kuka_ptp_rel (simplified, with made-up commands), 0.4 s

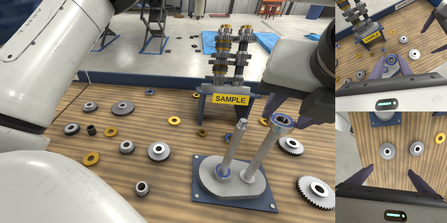R joints 99 22 -87 60 -86 99 -71, 585 -168 141, 0 0 -100, 94 34 0, 128. L joints 121 16 -88 110 -91 98 102, 446 33 254, 55 10 -83, 18 -98 0, 46. Torso joints 316. Base. Head 40 40. Camera 135 55 455, 58 49 -64, 65 -76 0

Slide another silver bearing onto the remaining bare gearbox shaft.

R: PTP_REL {A1 0.00, A2 -0.04, A3 -0.01, A4 -0.05, A5 0.00, A6 0.00, A7 -0.01}
L: PTP_REL {A1 -3.25, A2 -0.03, A3 -2.95, A4 3.45, A5 -3.92, A6 -2.21, A7 3.61}
L: GRIP(36.0)
